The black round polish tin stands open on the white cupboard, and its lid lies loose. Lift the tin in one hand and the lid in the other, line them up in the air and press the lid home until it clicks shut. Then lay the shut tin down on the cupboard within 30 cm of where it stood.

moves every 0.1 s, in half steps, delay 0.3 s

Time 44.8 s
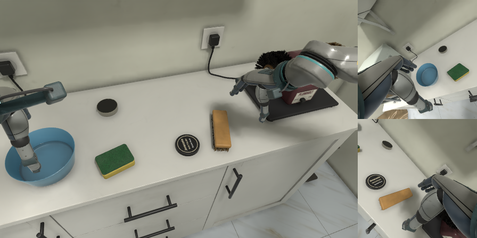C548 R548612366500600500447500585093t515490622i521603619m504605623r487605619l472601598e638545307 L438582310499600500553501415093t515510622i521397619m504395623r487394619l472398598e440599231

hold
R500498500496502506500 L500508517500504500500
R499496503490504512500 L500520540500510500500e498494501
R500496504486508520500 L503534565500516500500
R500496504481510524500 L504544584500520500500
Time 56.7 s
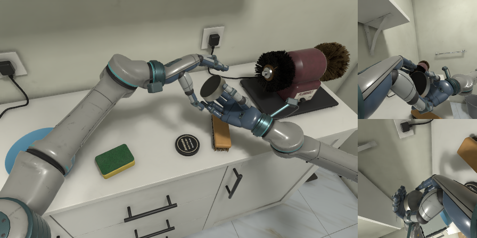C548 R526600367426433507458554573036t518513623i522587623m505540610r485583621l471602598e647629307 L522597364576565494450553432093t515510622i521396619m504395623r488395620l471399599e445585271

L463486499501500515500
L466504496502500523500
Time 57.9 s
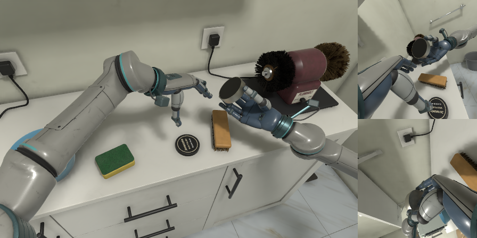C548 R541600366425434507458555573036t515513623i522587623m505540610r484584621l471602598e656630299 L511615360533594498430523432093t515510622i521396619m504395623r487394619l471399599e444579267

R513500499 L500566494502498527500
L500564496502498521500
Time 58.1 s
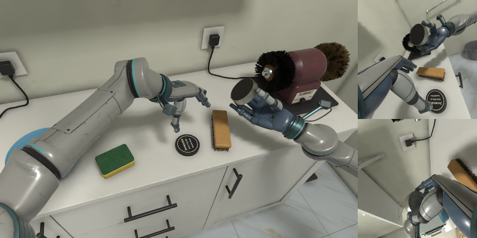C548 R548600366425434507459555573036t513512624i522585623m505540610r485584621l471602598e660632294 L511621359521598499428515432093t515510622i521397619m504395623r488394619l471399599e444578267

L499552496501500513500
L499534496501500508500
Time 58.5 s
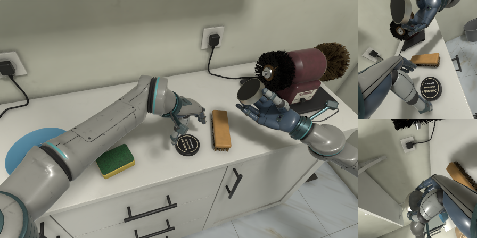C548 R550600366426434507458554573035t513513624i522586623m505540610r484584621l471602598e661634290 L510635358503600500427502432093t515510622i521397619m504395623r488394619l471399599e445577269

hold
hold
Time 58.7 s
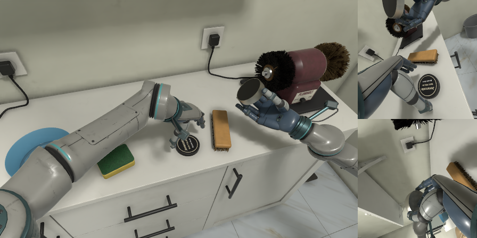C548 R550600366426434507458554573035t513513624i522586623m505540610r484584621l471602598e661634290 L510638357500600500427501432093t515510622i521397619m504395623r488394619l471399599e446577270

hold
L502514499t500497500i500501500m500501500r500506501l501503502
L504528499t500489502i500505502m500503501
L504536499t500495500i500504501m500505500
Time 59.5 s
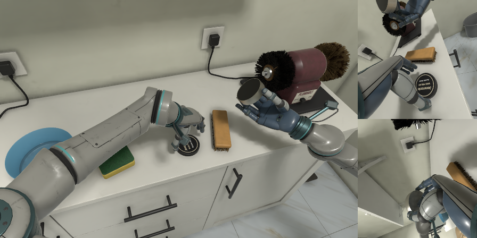C548 R550600366426433507458554573035t513513624i522586623m505540610r484584621l471602598e661634290 L511643357500600501427501432088t515503623i521400620m504398623r488400620l472402600e446578271

L498514501
hold
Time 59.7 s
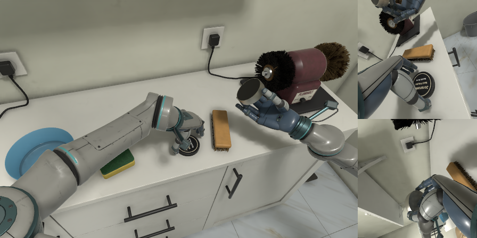C548 R550600366426433507458554573035t513513624i522586623m505540610r484584621l471602598e661634290 L511647357500600501427501432088t515503622i521401620m504400623r488400620l472402600e446579271

L500504500
hold
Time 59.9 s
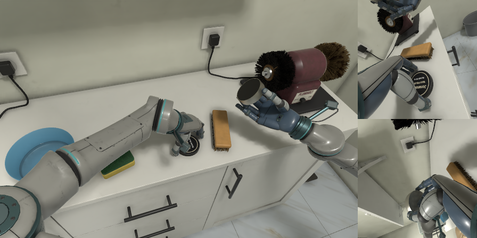C548 R550600366426433507458554573035t513513624i522586623m505540610r484584621l471602598e661634290 L511649357500600500427501432088t515503622i521401620m504400623r488400620l472402600e446580272

hold
Lt500496500i500504501m500505500r500503500l500504502
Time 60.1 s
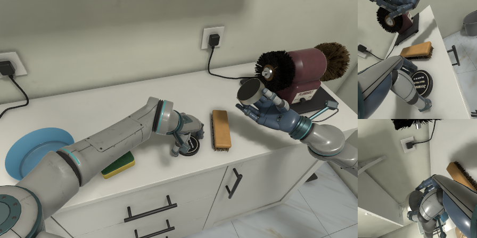C548 R550599365426433507458554573035t513513624i522586623m505540610r484584621l471602598e661634290 L511649357500600501427501432088t515504622i521401620m504401623r488400620l472402600e446580272

hold
Lt500495500i500504501m500505500r500503499l500504502
Lt500495500m500505500r500503499l500504502
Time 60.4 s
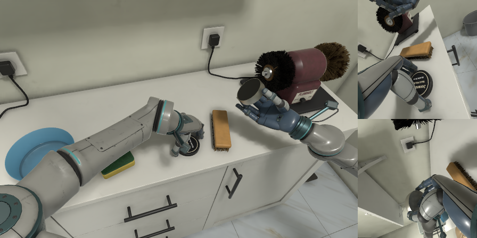C548 R550600366426433507458554573035t513513624i522586623m505540610r484584621l471602598e661634290 L511649357500600500427500432089t515505622i521401620m504401623r488400620l472402600e446580272

Lt500495500i500502501m500505500r500504500l500504502
Lt500495500i500502501m500505500r500506500l500504502
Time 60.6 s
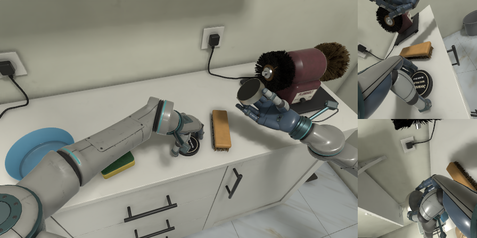C548 R550600365426433507458554573035t513513624i522586623m505540610r484584621l471602598e661634290 L511649357500600500427500432085t515504622i521404621m504404623r488403620l472405602e446580272

Lt500495500i500503501m500505500r500506500l500504501
Lt500495500i500504501m500505500r500505500l500504501
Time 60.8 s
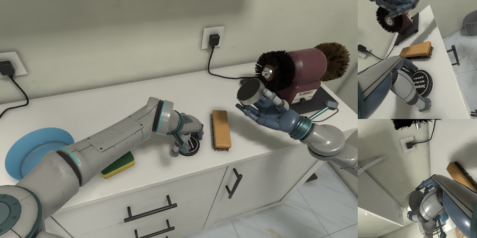C548 R550600365426433507458554573035t513513624i522586623m505540610r484584621l471602598e661634290 L511649357500600500427500432082t515503622i521405622m504406623r488404619l472407603e446580272

Lt500497500i500505501m500505500r500505500
Lt499500500i500505501m500499500r500505500l500499500
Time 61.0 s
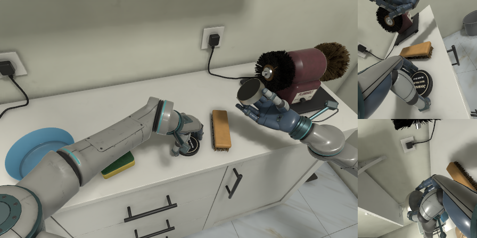C548 R550600365426433507458554573035t513513624i522586623m505540610r484584621l471602598e661634290 L511649357500600500427500432078t515501622i521407622m504409623r488407619l472410604e446580272

Li500505500m500499500r500505500
Lt500494500i500501500m500501500r500502500l500502501
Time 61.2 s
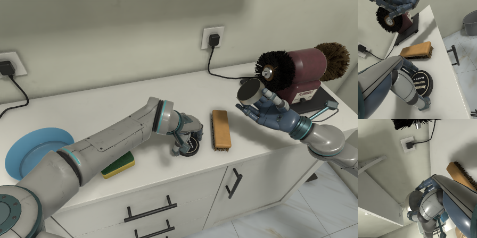C548 R550599365426433507458554573035t513513624i522586623m505540610r484584621l471602598e661634290 L511649357500600500427500432075t515500622i521409622m504411623r488411619l472413605e446580272

Lt500484500i500505501m500505500
Lt501474499i500510501m500508500
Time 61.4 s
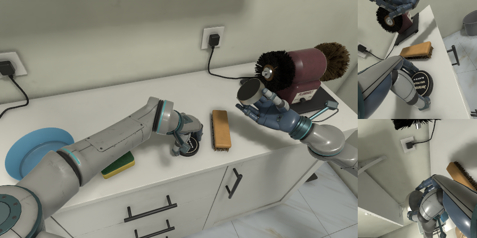C548 R550600365426433507458554573035t513513624i522586623m505540610r484584621l471602598e661634290 L511649357500600500427500432073t515500622i521412623m504411623r488414619l472413605e446580272

Lt501474498i499514501m500508499
Lt501473497i499515500m500510499r500503500l500502501
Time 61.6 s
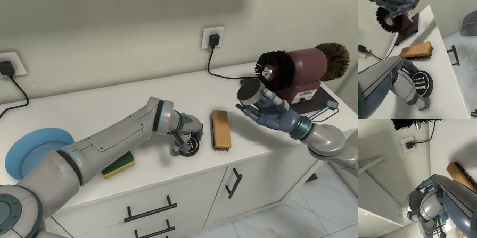C548 R550600365426433507458554573035t513513624i522586623m505540610r484584621l471602598e661634290 L511649357500600500427500432073t515500622i521412623m504411623r488416619l472412605e446580272

Li499515500m501511499
Lr500504500
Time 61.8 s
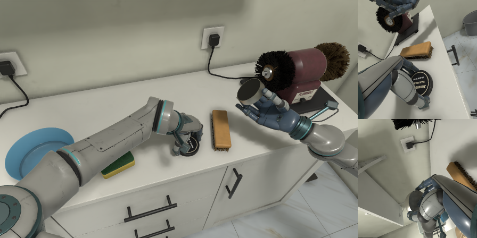C548 R550599365426433507458554573035t513513624i522586623m505540610r484584621l471602598e661634290 L511649357500600500427500432071t515497622i521412623m504411623r488416619l472415606e446580272

L500502500
L500490500501500497500
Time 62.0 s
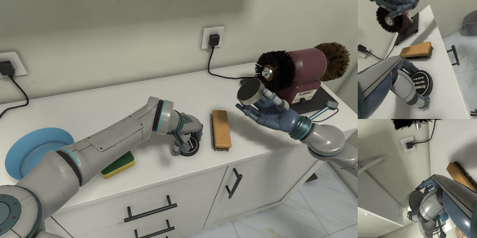C548 R550599365426433507458554573035t513513624i522586623m505540610r484584621l471602598e661634290 L511649357500600500427500432070t515497623i521412623m504412623r488416619l472415606e446580272

L499470503500500496500
L497444503501500491500
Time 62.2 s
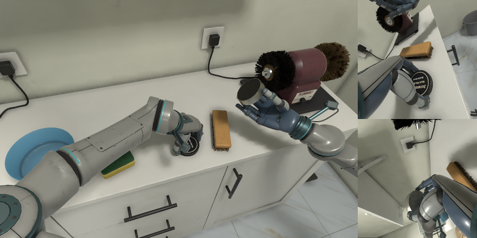C548 R550599365426433507458554573035t513513624i522586623m505540610r484584621l471602598e661634290 L511649357500600500427500432070t516497623i521413623m504412623r487417619l472417606e446580272

L495426504499500487500
L492412507500502483500
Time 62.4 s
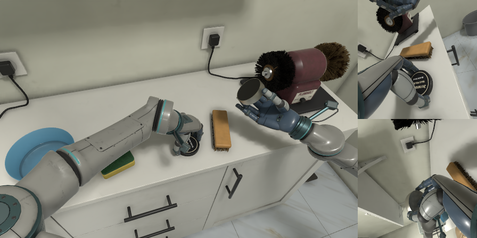C548 R550600366426433507458554573035t513513624i522586623m505540610r484584621l471602598e661634290 L511649357500600500427500432069t516496623i521412623m504412623r487417619l472417606e446580272

L491408510498502477500
R500500500 L490410512497500469500
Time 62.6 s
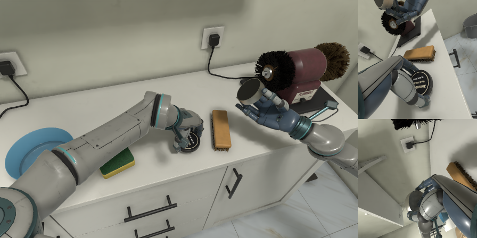C548 R550600366426433507458554573035t513513624i522586623m505540610r484584621l471602598e661634290 L511643357503600500427503432069t516496623i521412623m504412623r487417619l472417606e445579270

L490418512498500467500
L488424513497502465500t499474497i500516501r501504500
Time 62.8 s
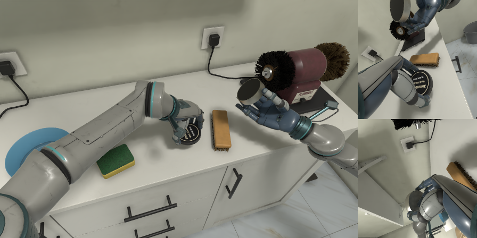C548 R550599366426433507458554573035t513513624i522586623m505540610r484584621l471602598e661634290 L510633358509600500427507432069t516496623i521412623m504412623r487417619l472417606e445578268

L488426513495502465500
L488426513495500465500
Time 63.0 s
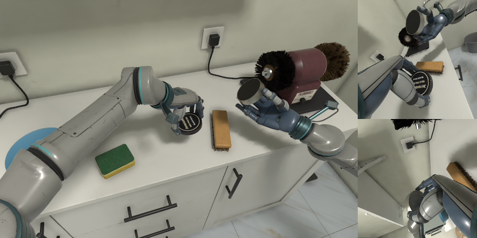C548 R550600366426433507458554573035t513513624i522586623m505540610r484584621l471602598e661634290 L510623359520598499428514432069t516496623i521412623m504412623r487417619l472417606e444578267

R498500501 L489428515497500465500
R483500500 L488426513497502465500
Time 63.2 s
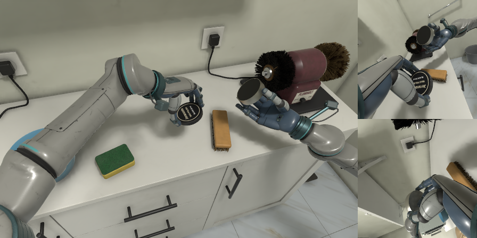C548 R550599365426433507458554573035t513513624i522586623m505540610r484584621l471602598e661634290 L509614361533594498430523432069t516496623i521412623m504412623r487417619l472417606e444579267

R464500501 L490430512497502465500
R441498503 L498442511498500467500
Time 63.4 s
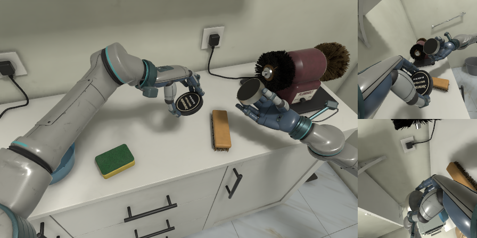C548 R550600366426433507458554573035t513513624i522586623m505540610r484584621l471602598e661634290 L508606362545589497433531432069t516497623i522412623m504412623r488417619l472417606e444579267

R422500504e461482560 L508460510499500468500
R420500505e452488555 L521488505498500473500
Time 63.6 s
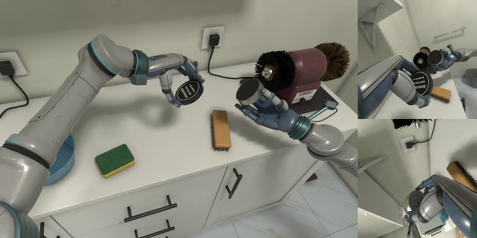C548 R549600366426433507458554573035t513513624i522586623m505540610r484584621l471602598e661633291 L507597364556582495438539432069t516497623i522413623m504412623r488417619l472417606e445579268

R430502503 L532516501498500479500
R449500502 L532522499499500485500
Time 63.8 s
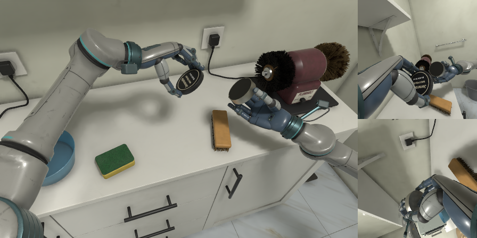C548 R543599366426433507458554573035t513513624i522586623m505540610r484584621l471602598e658631296 L507590365566575495443546432069t516497623i522413623m504412623r488417619l472417606e445579269

R468502501 L523518498498500490500
R483500500 L512510498
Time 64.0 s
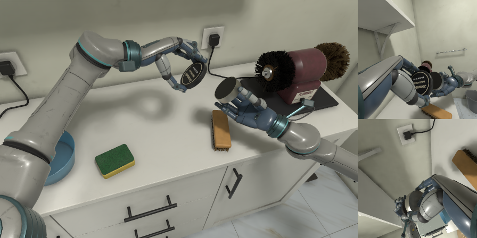C548 R534599366426433507458554573035t513513624i522586623m505540610r484584621l471602598e653631302 L509588366574567494448551432069t516497623i522413623m504412623r488417619l472417606e445581270

hold
R500500500
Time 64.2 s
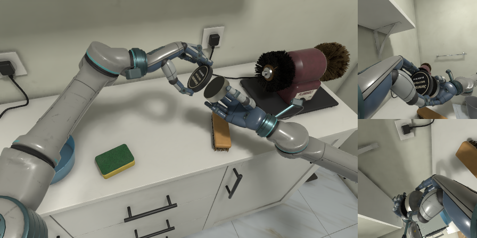C548 R528599367426433507458554573035t513513624i522586623m505540610r484584621l471602598e648630306 L513590366578563493451554431069t516497623i522413623m504412623r488417619l472417606e445583270

hold
hold
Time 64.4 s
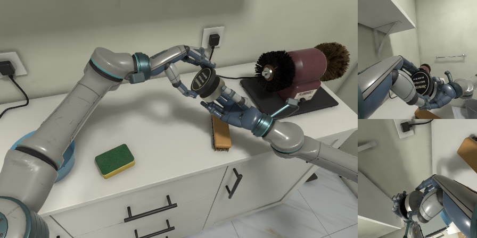C548 R525599367426433507458554573035t513513624i522586623m505540610r484584621l471602598e647629307 L515591365579561493452555431069t516497623i522413623m504412623r488417619l472417606e445584270

L504504500499502503500
L508510503498504505500
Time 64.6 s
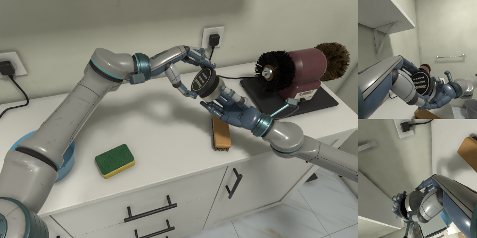C548 R525599367426433507458554573035t513513624i522586623m505540610r484584621l471602598e647629307 L515591365579561493452555431069t516497623i522413623m504412623r488417619l472417606e445584270

L510512503496504506500t498474496i498515500
L511512502498504505500
L509508501499502503500
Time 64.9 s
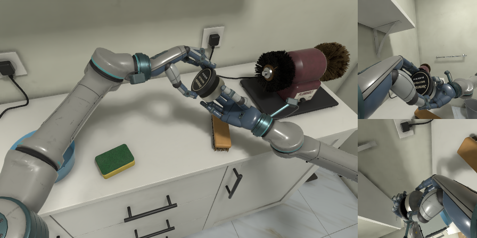C548 R525599367426433507458554573035t513513624i522586623m505540610r484584621l471602598e647629307 L515592365579561493451554431069t516497623i522413623m504412623r488417619l472417606e445583271

L506506500
L504504499
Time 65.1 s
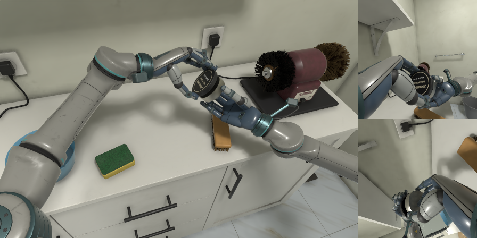C548 R525599367426433507458554573035t513513624i522586623m505540610r484584621l471602598e647629307 L516593366577563490449552431069t516497623i522412623m504412623r488417620l472417606e446583272

hold
L500500500
